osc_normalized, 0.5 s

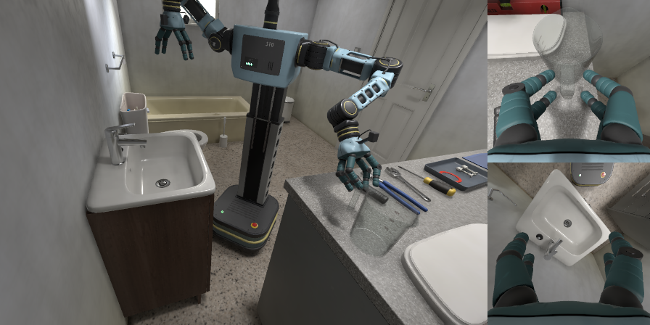R 407 -245 548, 0 0 -100, 0 100 0, 112, tips 19 -66 131, 19 66 131, -19 66 131, -19 -66 131. L 556 510 334, 56 50 -66, 67 -74 0, 39, tips 19 28 131, 19 -27 131, -19 -27 131, -19 28 131. Camera 1171 380 695, -79 -30 -54, -41 90 11

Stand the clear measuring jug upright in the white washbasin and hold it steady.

[0.000, 0.000, 0.000, 0.000, 0.000, 0.000, -1.00, 0.000, 0.000, 0.000, 0.000, 0.000, 0.000, 0.000, 0.000, 0.000, 0.000, 0.000, 0.000, 0.005, 0.007, -0.026, 0.000, 0.000, 0.000, 0.44, 0.000, -0.030, 0.005, 0.000, 0.027, 0.006, 0.000, 0.027, 0.006, 0.000, -0.034, 0.002]
